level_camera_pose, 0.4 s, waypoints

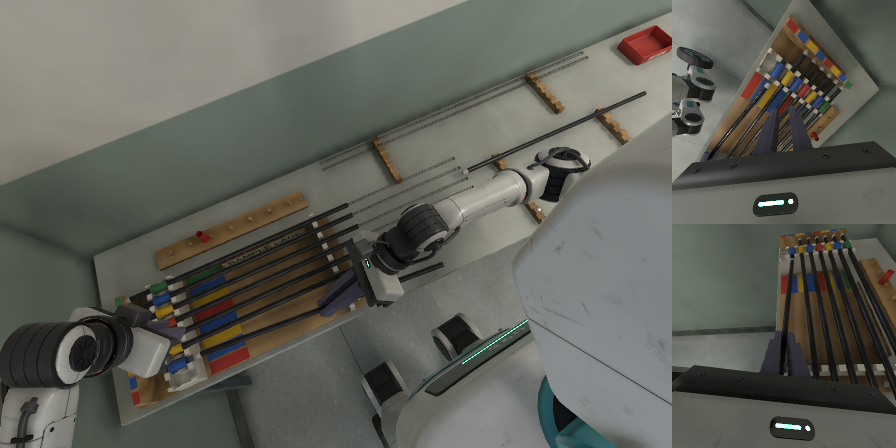R -75 695 111, -65 67 -36, -31 20 93, 11. L -338 606 59, -8 98 18, -93 -14 34, 19. Base. Camera 775, -7 92 38, 100 8 0
R481674278435567464469520593011 L416652265492598518407486534019 B500500500

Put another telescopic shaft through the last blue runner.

R478674277435567464469520593000
